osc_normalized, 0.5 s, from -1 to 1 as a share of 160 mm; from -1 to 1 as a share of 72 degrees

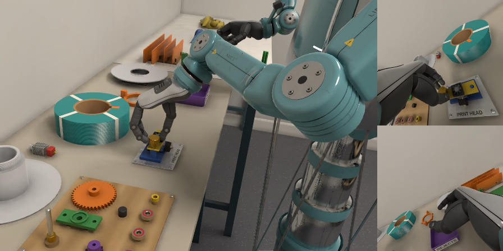R 240 -380 187, 67 63 -39, 68 -74 -2, 22, tips 15 21 124, 15 73 125, 6 44 74. L 442 14 69, 1 -1 -100, -99 -11 -1, 22, tips 15 -27 125, 21 -65 125, 3 -64 125. Base. Camera 443 686 450, -10 -88 -46, -99 7 9

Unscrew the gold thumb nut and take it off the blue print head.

[0.000, 0.000, 0.000, 0.000, 0.000, 0.000, 0.53, 0.000, 0.000, 0.000, 0.000, 0.000, 0.000, 0.000, 0.000, 0.000, -0.020, 0.003, -0.011, 0.003, 0.000, -0.773, 0.50, 0.003, 0.006, 0.001, 0.001, -0.004, 0.001, 0.000, 0.000, 0.000, 0.000, 0.000, 0.000]
